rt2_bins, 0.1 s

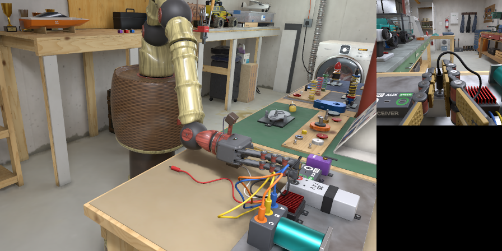R 833 -324 95, 100 9 1, 9 -100 2, 10. Base. Camera 1047 -957 418, -60 72 -35, 75 65 4

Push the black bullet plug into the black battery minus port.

0 128 129 125 128 129 128 255 128 128 128
